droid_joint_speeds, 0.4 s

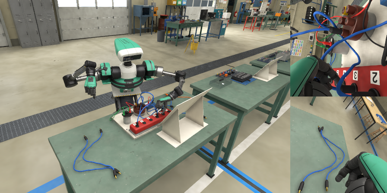R joints 81 76 -31 120 77 -100 43, 466 -324 285, 1 1 -100, 99 -14 1, 16, tips 15 25 124, 16 68 125, 6 44 74, -10 40 66, -21 39 60. L joints 89 65 -77 100 133 -58 -107, 536 154 119, 47 -38 -80, 46 88 -15, 20, tips 15 -22 124, 16 -71 125, 6 -45 77, -10 -40 66, -21 -39 59. Torso joints 178. Base. Camera 1649 -333 917, -83 27 -48, 29 96 4

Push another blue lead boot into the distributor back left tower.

[0.00, 0.00, 0.00, 0.00, 0.00, 0.00, 0.00, 0.84, 0.000, 0.000, 0.000, 0.000, 0.000, 0.000, 0.000, 0.000, 0.000, 0.000, 0.000, 0.000, 0.000, 0.000, 0.000, 0.01, 0.06, 0.02, 0.07, 0.01, -0.01, 0.04, 0.58, -0.001, 0.040, 0.000, -0.001, -0.041, 0.001, 0.000, 0.002, -0.003, 0.000, 0.000, 0.000, 0.000, 0.000, 0.000, 0.000, 0.000, 0.000, 0.000]
